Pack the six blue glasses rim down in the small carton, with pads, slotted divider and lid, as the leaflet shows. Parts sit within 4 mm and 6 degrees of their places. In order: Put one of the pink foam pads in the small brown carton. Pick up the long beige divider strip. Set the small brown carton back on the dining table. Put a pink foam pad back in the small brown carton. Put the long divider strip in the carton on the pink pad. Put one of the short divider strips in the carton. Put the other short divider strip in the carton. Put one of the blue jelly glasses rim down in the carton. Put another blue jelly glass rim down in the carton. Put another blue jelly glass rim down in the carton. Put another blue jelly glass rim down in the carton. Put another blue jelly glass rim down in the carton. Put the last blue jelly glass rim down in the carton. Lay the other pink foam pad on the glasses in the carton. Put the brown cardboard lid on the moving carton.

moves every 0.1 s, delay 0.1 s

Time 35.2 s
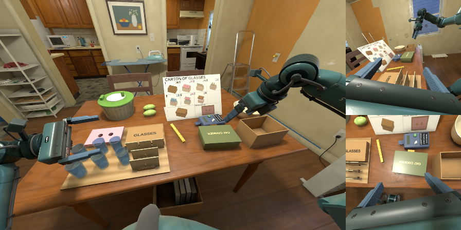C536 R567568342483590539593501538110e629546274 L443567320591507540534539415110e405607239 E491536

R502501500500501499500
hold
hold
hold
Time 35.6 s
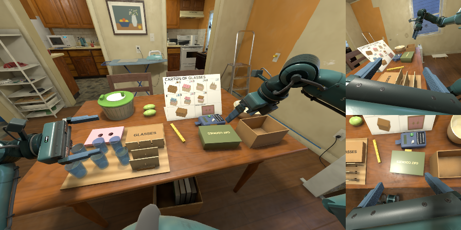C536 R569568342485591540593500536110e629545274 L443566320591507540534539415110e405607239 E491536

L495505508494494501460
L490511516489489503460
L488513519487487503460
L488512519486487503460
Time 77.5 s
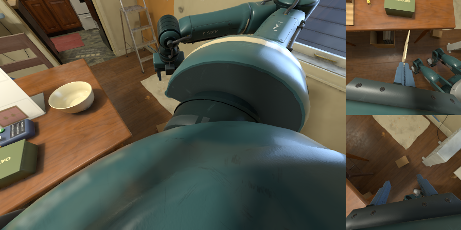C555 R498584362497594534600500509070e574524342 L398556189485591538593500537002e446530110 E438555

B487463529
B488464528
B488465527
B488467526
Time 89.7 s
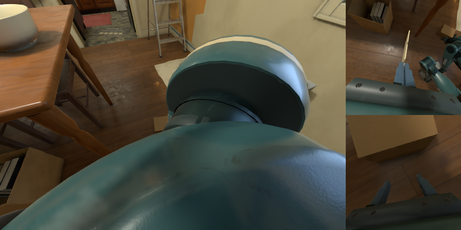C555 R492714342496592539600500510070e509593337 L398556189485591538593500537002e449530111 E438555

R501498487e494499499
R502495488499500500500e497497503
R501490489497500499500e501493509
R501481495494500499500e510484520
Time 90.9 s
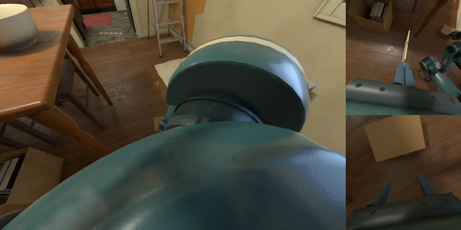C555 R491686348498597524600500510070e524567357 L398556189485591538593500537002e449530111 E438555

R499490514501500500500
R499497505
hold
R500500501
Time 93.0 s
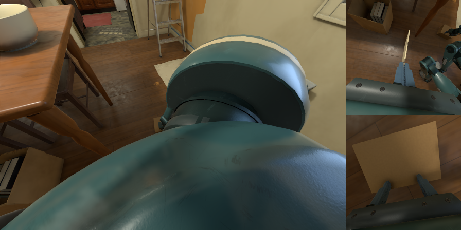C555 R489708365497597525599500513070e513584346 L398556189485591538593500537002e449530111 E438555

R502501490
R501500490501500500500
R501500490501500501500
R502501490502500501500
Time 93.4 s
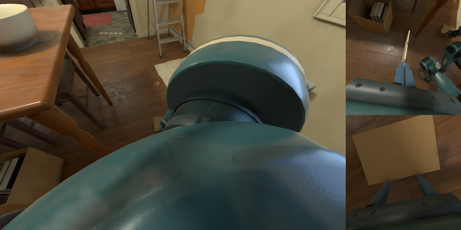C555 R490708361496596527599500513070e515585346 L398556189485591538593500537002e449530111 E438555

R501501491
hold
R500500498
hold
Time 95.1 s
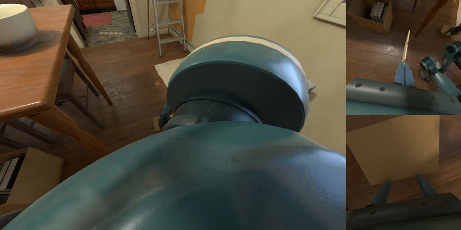C555 R490707363500600500599500514070e514583347 L398556189485591538593500537002e449530111 E438555

R500507499
hold
hold
hold
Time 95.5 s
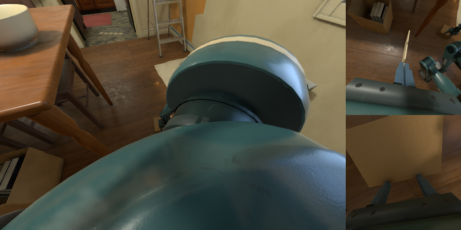C555 R490709363500600500599500514070e514586344 L398556189485591538593500537002e449530111 E438555

hold
R501502497
R502503494
R502503490
R502503489
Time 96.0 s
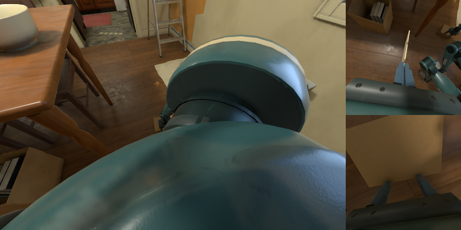C555 R490709363500600500599500514070e514586345 L398556189485591538593500537002e449530111 E438555

R502503490
R502503491
R501503493
R501503496
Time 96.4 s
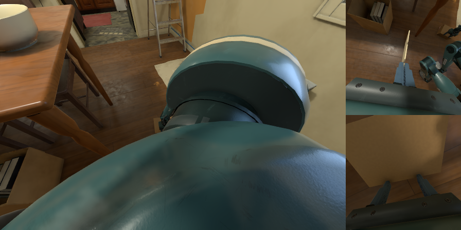C555 R490709359500600500599500514070e513585346 L398556189485591538593500537002e449530111 E438555

hold
hold
R501503494
R501504489
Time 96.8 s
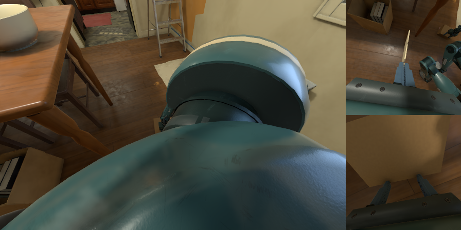C555 R491710359500600500599500514070e513585346 L398556189485591538593500537002e449530111 E438555

R501504487
R501504488
R501505489e499503497
R501505489e501504497
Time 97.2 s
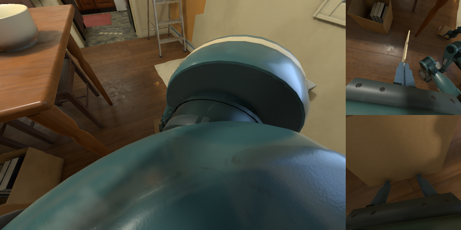C555 R491711354500600500599500514070e511584345 L398556189485591538593500537002e449530111 E438555

R501503493
R500501497
hold
hold
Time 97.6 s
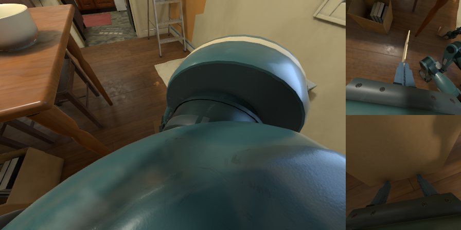C555 R492712351500600500599500514070e512585345 L398556189485591538593500537002e449530111 E438555

hold
R500503496
R500506493e501506495
R501507491501500500500e501507494
R502506492503500500500e499505495
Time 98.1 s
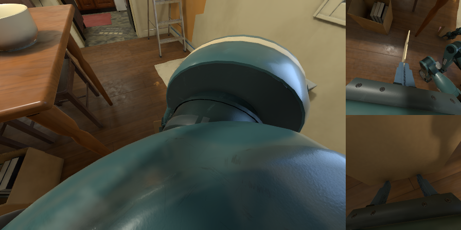C555 R491713349500600500599500514070e512586344 L398556189485591538593500537002e449530111 E438555

R502506492504500500500e498505495
R501507493505500501500
R501507493506500501500
R501507493506500501500
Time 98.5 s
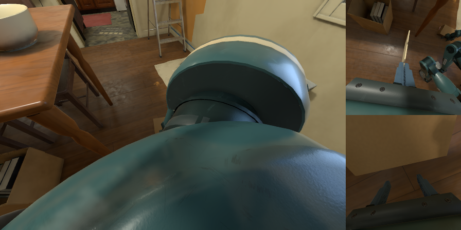C555 R492716346499600507599500514070e511588342 L398556189485591538593500537002e449530111 E438555

R500507494506500501500
R501507495506500501500
hold
hold
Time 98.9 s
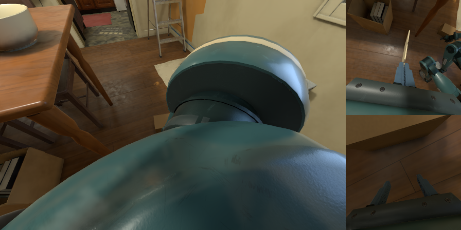C555 R492719344498599515599500514070e514593338 L398556189485591538593500537002e449530111 E438555

R500500501
hold
hold
R500480500498500500500
R499460502495500499500
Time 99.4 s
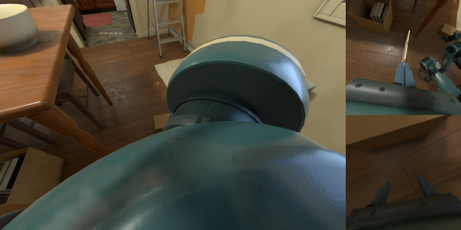C555 R492719344498599515599500514070e514593338 L398556189485591538593500537002e449530111 E438555

R497459516494500499500e504461534
R496471528493500499500e493468523
R495482537493500499500e494479513
R494489540494500499500e502493505
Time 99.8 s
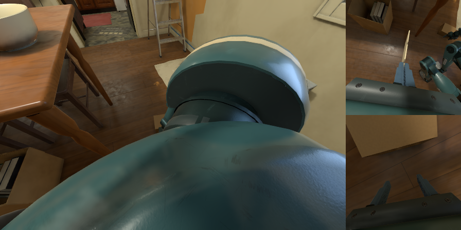C555 R492704350499600507599500514070e516579350 L398556189485591538593500537002e449530111 E438555

R495495531495500499500e507501500
R498497517
R499499508
hold
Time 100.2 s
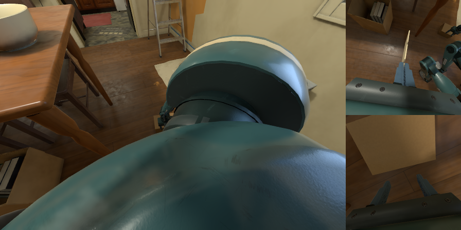C555 R490701362500600501599500514070e518577351 L398556189485591538593500537002e449530111 E438555

R500500501
hold
hold
hold
R500508509500499500500
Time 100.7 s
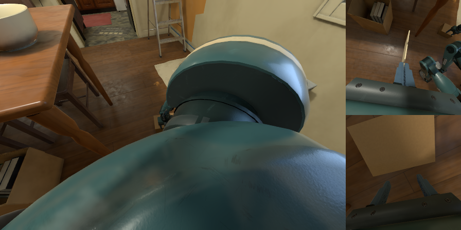C555 R490701363500600501599500514070e518578351 L398556189485591538593500537002e449530111 E438555

R499516516
R500517513499499500500
R501514507
R501511504
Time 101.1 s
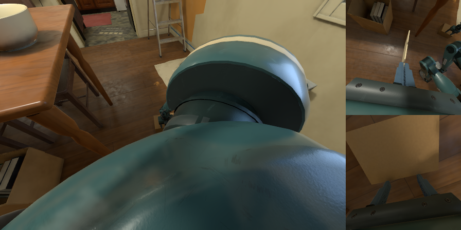C555 R489706369500600500599500515070e516584346 L398556189485591538593500537002e449530111 E438555

R500510501
hold
hold
R501502496
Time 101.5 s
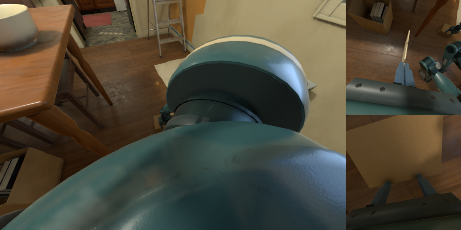C555 R489709369500600500599500516070e515589342 L398556189485591538593500537002e449530111 E438555

R502502492
R502502489
R502503488
R502503488
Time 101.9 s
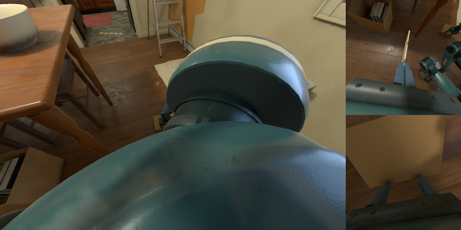C555 R490709367500600500599500516070e516588343 L398556189485591538593500537002e449530111 E438555

R502504488
R502504488
R502505489
R501505490
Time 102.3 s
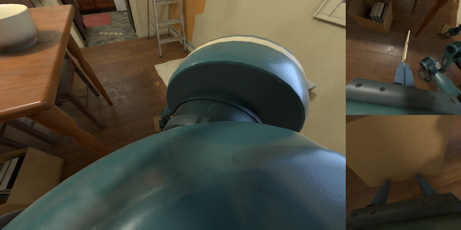C555 R491710362500600500599500515070e516587344 L398556189485591538593500537002e449530111 E438555

R501505490
R501504493
hold
hold
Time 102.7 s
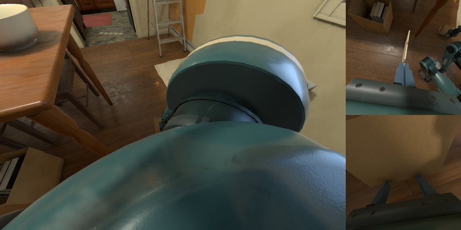C555 R491711359500600500599500516070e516587344 L398556189485591538593500537002e449530111 E438555

hold
R500503498
R500505497
R500506496
R500507496
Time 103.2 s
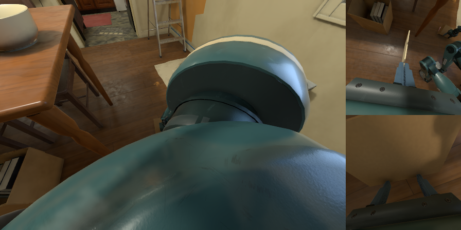C555 R491711358500600500599500516070e516587344 L398556189485591538593500537002e449530111 E438555

R500507496
R500507497
hold
hold
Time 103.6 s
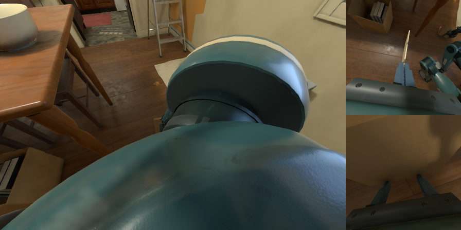C555 R491714356500600500599500516070e515589342 L398556189485591538593500537002e449530111 E438555

R500500500
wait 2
R501502499
R501504498
R501505497
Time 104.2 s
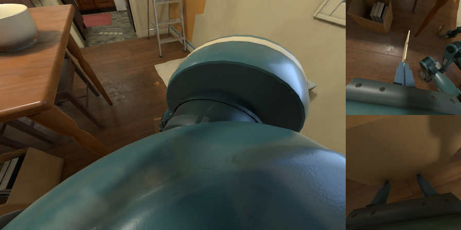C555 R492714356500600500599500516070e515589342 L398556189485591538593500537002e449530111 E438555

R500505497
R500504497
R501504498
R501503499
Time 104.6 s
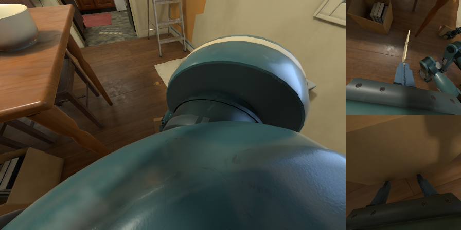C555 R492716355500600500599500516070e515591340 L398556189485591538593500537002e449530111 E438555

hold
hold
hold
hold
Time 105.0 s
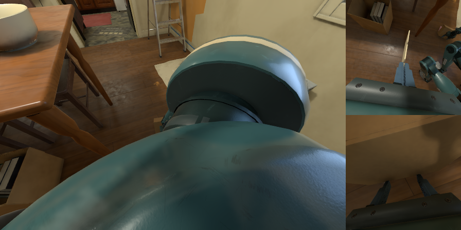C555 R492717355500600500599500516070e515592339 L398556189485591538593500537002e449530111 E438555

hold
R500502498
R500505496
R501507494
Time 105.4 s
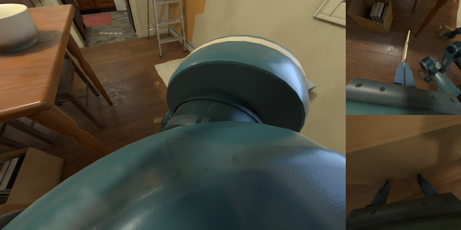C555 R492717354500600500599500516070e514592338 L398556189485591538593500537002e449530111 E438555

R501505494
R501502491
R501499488
R502498488
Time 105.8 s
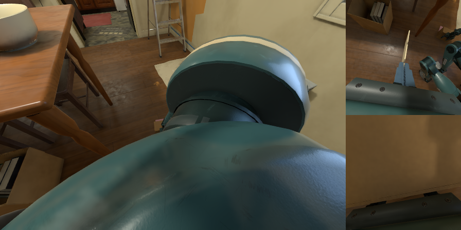C555 R492719351500600500599500516070e514594337 L398556189485591538593500537002e449530111 E438555

R502497488
R503497486
R503496487
R503489489e503488512
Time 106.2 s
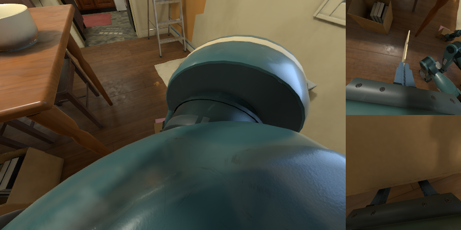C555 R493718345500600500599500516070e512591340 L398556189485591538593500537002e449530111 E438555

R502480492e512482519
R501469496e520476524
R499462500
R498460503
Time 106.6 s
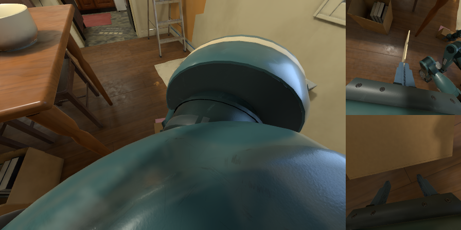C555 R494707342500600500599500516070e517584347 L398556189485591538593500537002e449530111 E438555

R498461506500499501500
R496468523503499501500
R494476541507500501500
R491482551508500501500e500483508
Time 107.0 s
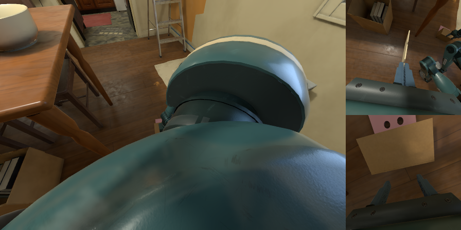C555 R493692349499600504599500516070e525572355 L398556189485591538593500537002e449530111 E438555

R491485551508500501500
R494490536506500501500
R498496517
R498499506
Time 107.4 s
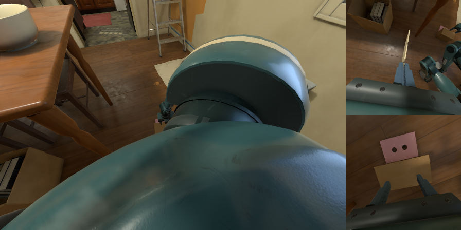C555 R490687366498599513599500516070e525566358 L398556189485591538593500537002e449530111 E438555

hold
R500500500
R500500500
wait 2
B502498500
B507491500
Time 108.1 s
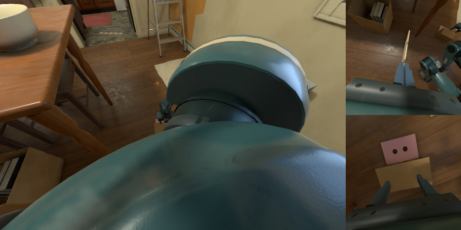C555 R490687367498599514599500516070e525566358 L398556189485591538593500537002e449530111 E438555

B513483500
B516478500
B516479500
B511485500
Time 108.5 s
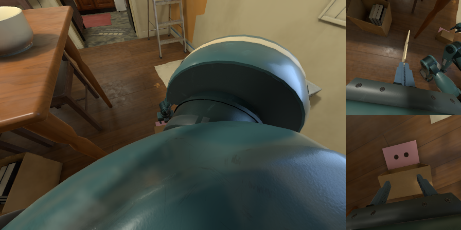C555 R490687367498599513599500516070e525566358 L398556189485591538593500537002e449530111 E438555

hold
hold
hold
hold
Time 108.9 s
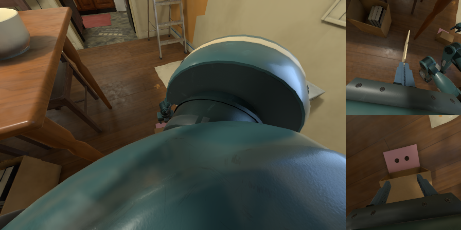C555 R490687367498599513599500516070e525566358 L398556189485591538593500537002e449530111 E438555

hold
R499514503495500499500e493512495
R498528507490500498500e487526487
R497533507491500498500e487535481
